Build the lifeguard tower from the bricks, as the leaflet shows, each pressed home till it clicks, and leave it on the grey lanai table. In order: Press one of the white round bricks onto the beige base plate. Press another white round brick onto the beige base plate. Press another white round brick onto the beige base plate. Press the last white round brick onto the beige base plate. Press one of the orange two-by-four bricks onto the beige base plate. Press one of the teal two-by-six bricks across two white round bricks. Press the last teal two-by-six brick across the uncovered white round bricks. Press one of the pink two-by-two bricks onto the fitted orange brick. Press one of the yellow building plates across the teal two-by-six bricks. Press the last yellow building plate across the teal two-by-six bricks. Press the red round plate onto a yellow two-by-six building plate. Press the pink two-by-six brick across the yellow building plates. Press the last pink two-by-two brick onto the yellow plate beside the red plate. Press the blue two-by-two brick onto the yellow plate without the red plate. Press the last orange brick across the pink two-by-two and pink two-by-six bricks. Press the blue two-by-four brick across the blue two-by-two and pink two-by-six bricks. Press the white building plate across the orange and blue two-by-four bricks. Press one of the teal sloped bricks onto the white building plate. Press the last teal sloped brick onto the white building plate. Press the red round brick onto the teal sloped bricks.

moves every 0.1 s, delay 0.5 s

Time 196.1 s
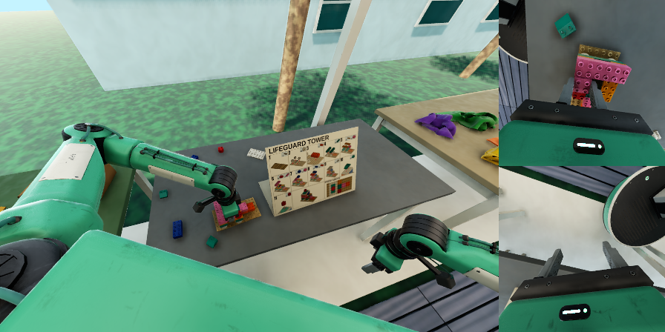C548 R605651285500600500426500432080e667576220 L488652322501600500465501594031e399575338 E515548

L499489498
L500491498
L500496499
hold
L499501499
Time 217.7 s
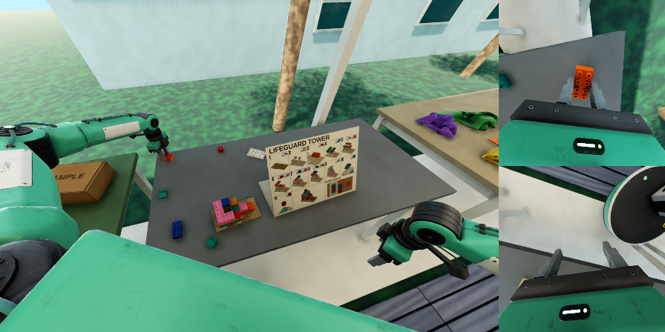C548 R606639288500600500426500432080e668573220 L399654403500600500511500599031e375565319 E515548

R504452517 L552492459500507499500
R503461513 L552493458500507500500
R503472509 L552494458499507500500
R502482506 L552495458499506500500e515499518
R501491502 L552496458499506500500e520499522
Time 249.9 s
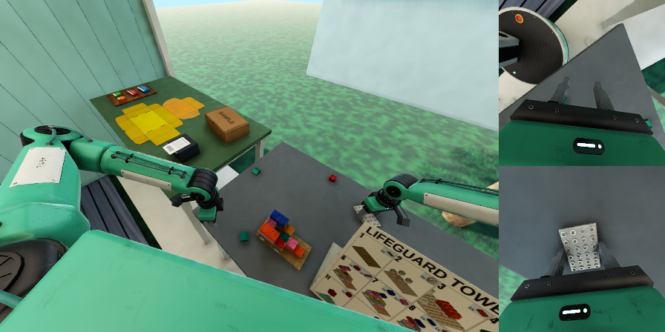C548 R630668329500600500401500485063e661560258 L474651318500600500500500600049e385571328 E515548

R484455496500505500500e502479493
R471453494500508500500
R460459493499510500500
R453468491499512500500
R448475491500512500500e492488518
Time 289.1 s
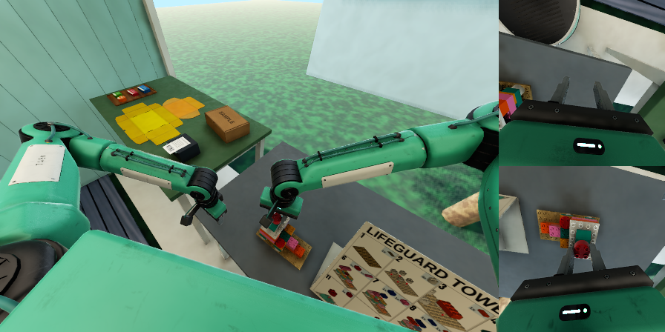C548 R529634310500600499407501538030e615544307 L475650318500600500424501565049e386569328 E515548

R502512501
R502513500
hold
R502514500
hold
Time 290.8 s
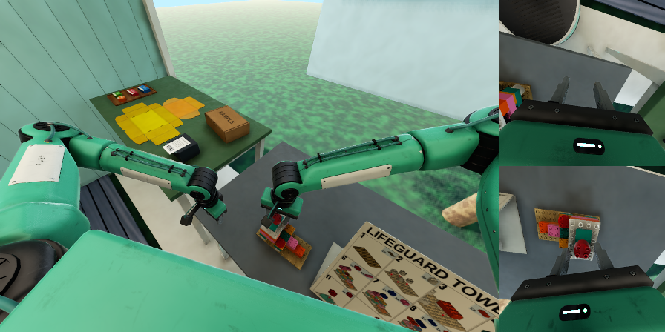C548 R530636311500600499407500538048e616546307 L475650318500600500424500565049e386569328 E515548

R537485527
R542493531
R543498532e525501481
R543501531e521502483
R542502531e518504485
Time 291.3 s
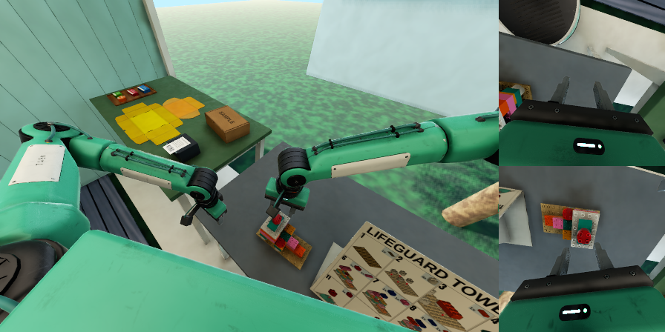C548 R534625314500600499407500538048e620540304 L475650318501600500424501565049e387569328 E515548

R537504527
R530504522
R521503515
R514501510
R507500504
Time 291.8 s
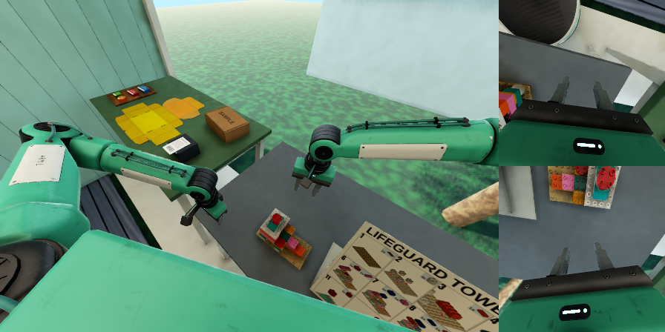C548 R556624332500600499407500538048e634539293 L475650318500600500424501565049e386569328 E515548

hold
hold
hold
hold
hold
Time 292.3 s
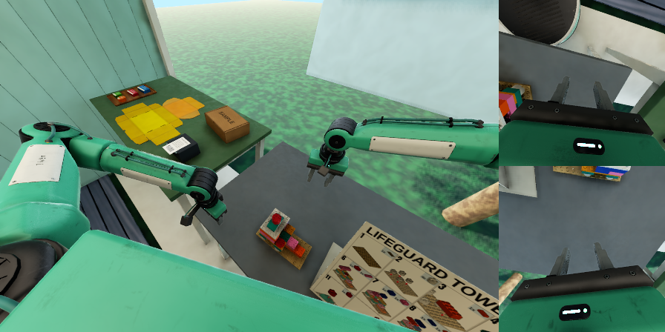C548 R569625342500600499407500538048e640542288 L475650318500600500424500565049e386569328 E515548

hold
R499499500
hold
hold
hold
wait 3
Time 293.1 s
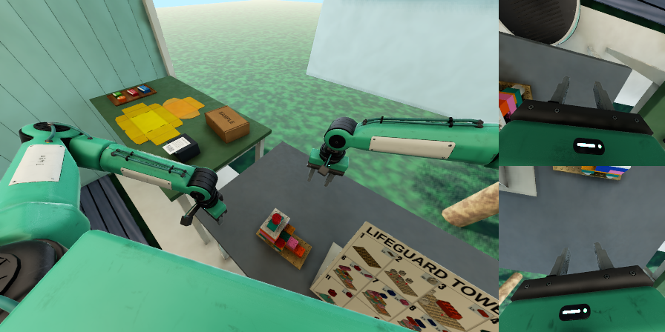C548 R569625342500600499407500538048e640542288 L475650318500600500424500565049e386569328 E515548

hold
hold
hold
hold
hold
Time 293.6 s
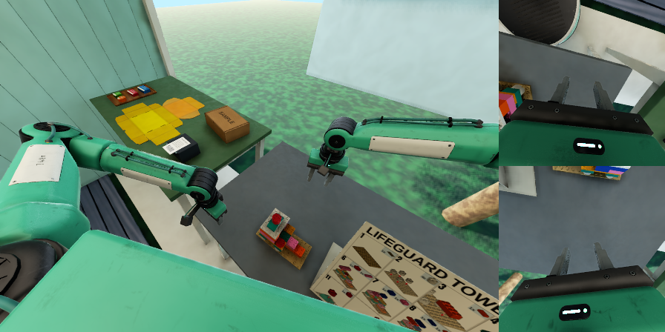C548 R569625342500600499407500538048e639542288 L475650318500600500424500565049e386569328 E515548

hold
hold
hold
hold
hold
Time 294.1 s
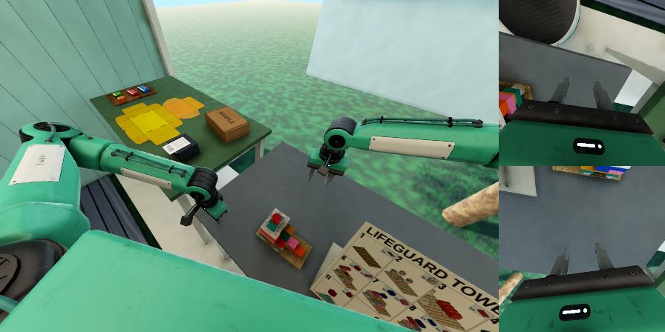C548 R569625342500600499407500538048e639542288 L475650318500600500424500565049e386569328 E515548

done
